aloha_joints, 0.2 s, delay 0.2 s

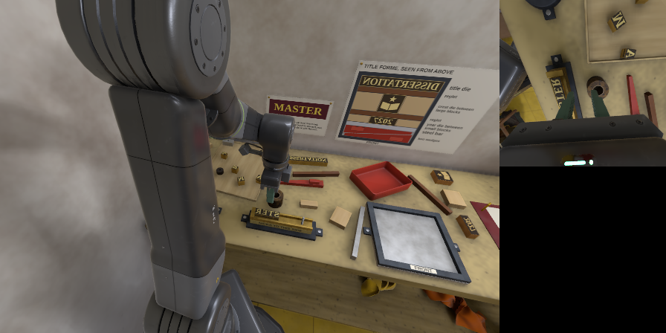R joints 46 20 107 0 53 -90, 261 -301 81, 0 0 -100, 70 -71 0, 32. Torso joints 378. Camera -97 -39 604, 65 -34 -68, -46 -89 0
[0.797, 0.344, 1.869, -0.004, 0.932, -1.577, 0.29, 0.378]

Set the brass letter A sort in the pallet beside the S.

[0.676, 0.527, 1.669, -0.002, 0.944, -1.292, 0.29, 0.378]
